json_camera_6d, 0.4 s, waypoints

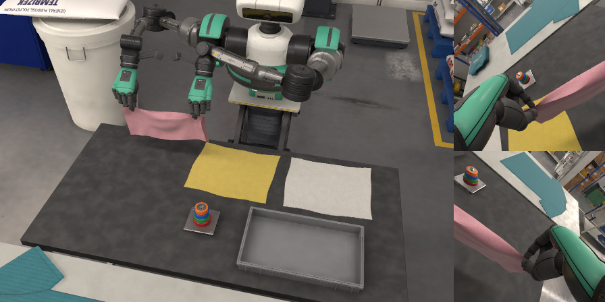R -332 -155 1615, 0 73 68, -20 67 -72, 0, tips 15 39 123, 16 54 124, 6 45 66, -10 42 58, -22 41 53. L -105 -123 1574, -1 74 67, 21 -65 73, 0, tips 15 -38 123, 16 -54 124, 6 -44 66, -10 -42 58, -22 -41 53. Base. Camera 1193, 1 -74 -67
{"right": {"position": [-0.332, -0.155, 1.615], "rotation": [0.980, 0.138, -0.142, -0.198, 0.665, -0.720], "gripper": 0.000, "thumb": [0.015, 0.039, 0.123], "index": [0.016, 0.054, 0.124], "middle": [0.006, 0.045, 0.066], "ring": [-0.010, 0.042, 0.058], "little": [-0.022, 0.041, 0.053]}, "left": {"position": [-0.105, -0.123, 1.574], "rotation": [-0.978, -0.146, 0.147, 0.207, -0.652, 0.729], "gripper": 0.000, "thumb": [0.015, -0.038, 0.123], "index": [0.016, -0.054, 0.124], "middle": [0.006, -0.044, 0.066], "ring": [-0.010, -0.042, 0.058], "little": [-0.022, -0.041, 0.053]}, "base": [0.000, 0.000, 0.000]}

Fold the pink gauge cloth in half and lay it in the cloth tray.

{"right": {"position": [-0.324, -0.149, 1.608], "rotation": [0.980, 0.137, -0.143, -0.198, 0.659, -0.726], "gripper": 0.000, "thumb": [0.016, 0.041, 0.123], "index": [0.016, 0.051, 0.123], "middle": [0.006, 0.045, 0.066], "ring": [-0.010, 0.042, 0.058], "little": [-0.021, 0.041, 0.052]}, "left": {"position": [-0.097, -0.118, 1.568], "rotation": [-0.978, -0.145, 0.148, 0.207, -0.646, 0.735], "gripper": 0.000, "thumb": [0.016, -0.040, 0.123], "index": [0.017, -0.052, 0.124], "middle": [0.006, -0.044, 0.066], "ring": [-0.010, -0.042, 0.058], "little": [-0.021, -0.041, 0.054]}, "base": [0.000, -0.001, 0.000]}
